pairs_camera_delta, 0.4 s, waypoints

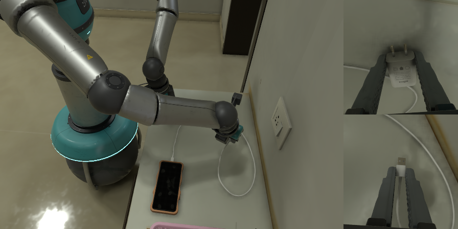R 189 76 819, 29 32 90, 82 40 -40, 14. L -6 5 969, 23 65 72, -13 -72 68, 41. Camera 714, 0 -70 -72

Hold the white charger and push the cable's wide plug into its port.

R: position x=-37 y=-21 z=-5 rotation rx=+0.6 ry=-17.9 rz=-18.5 grip=-14 | L: position x=+0 y=+0 z=+0 rotation rx=-0.1 ry=+0.0 rz=+0.0 grip=-10
